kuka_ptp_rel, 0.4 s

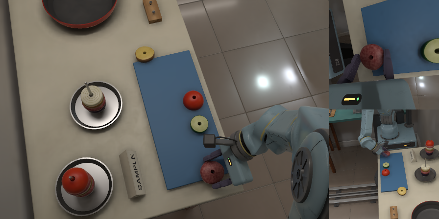R joints 18 32 -9 128 34 65 3, 419 -45 28, 0 64 -76, 100 0 0, 56. Torso joints 474. Camera 301 118 778, 34 -12 -93, -27 -96 2

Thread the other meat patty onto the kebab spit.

PTP_REL {A1 -0.46, A2 -1.50, A3 -0.19, A4 -0.32, A5 -1.27, A6 1.20, A7 1.42}
GRIP(54.1)
